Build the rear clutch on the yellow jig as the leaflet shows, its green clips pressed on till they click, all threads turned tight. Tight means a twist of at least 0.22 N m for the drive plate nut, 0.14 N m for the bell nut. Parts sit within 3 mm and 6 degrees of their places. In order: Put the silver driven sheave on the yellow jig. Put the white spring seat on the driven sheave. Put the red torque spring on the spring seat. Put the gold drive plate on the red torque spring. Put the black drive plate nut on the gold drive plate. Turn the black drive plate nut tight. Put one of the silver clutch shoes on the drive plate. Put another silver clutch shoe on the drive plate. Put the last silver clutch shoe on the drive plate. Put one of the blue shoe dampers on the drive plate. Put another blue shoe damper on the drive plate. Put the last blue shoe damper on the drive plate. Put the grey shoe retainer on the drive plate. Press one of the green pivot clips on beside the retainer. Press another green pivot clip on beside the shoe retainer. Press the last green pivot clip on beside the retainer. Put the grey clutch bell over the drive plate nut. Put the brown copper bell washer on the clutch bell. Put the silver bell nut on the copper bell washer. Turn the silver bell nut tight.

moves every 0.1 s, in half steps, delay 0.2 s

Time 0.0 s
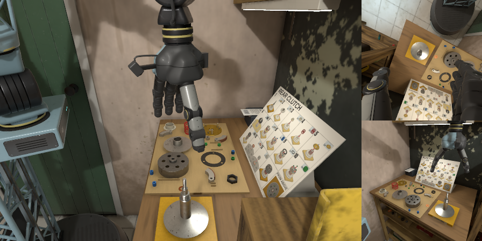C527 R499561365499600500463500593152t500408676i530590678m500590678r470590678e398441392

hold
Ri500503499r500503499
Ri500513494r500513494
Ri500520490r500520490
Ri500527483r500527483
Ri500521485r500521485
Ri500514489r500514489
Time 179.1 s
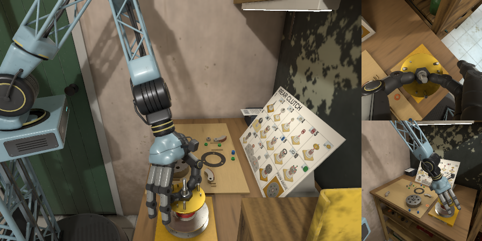C527 R500614363526591467427495431032t500471657i530594676m500527661r470594676e442464451

hold
hold
R500500498500500500500
hold
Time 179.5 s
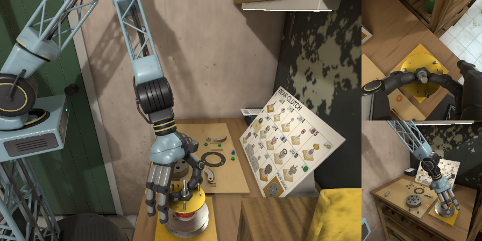C527 R500614363524591465425495435032t500472657i530594676m500527661r470594676e443467455

hold
hold
R500500500500500500500
hold
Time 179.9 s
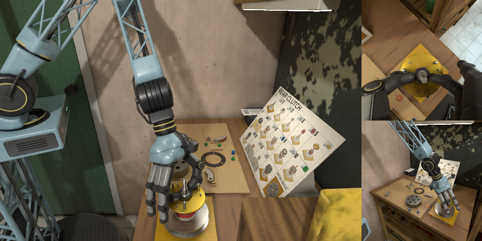C527 R500614363524591466425496434032t500472657i530594676m500527661r470594676e443466454

hold
hold
R500502498498500500500t500511496m500480490
Rt500503499m500494498
R502504498t500499500m500501500
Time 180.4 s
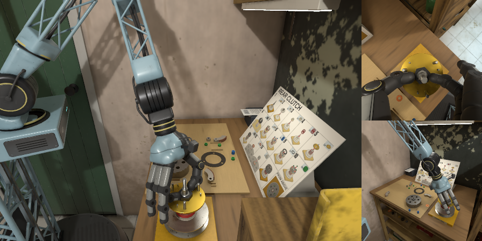C527 R500614363524591466425496434032t500472657i530594676m500527661r470594676e443466453

R500504498498498500500
R499502496498488500500t500499500
R499498496500476500500t500498500m500502500
R499496496500470500500t500496500m500504500e470454411
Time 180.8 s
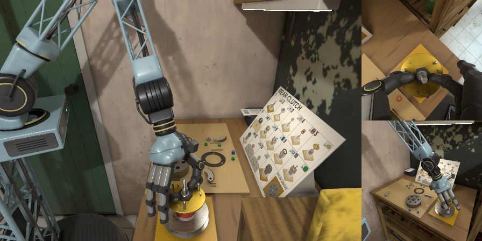C527 R500615363525590466427495432034t500471657i530594676m500528661r470594676e442465451

R498496498500468500500t500494501i500511494m500506500r500511494e477468433
R498498500500468500500t500494501i500519489m500504500r500520489
R498498498500466500500t500497501i500520488m500501500r500520488
R499500496500466500500i500518488m500499499r500518488
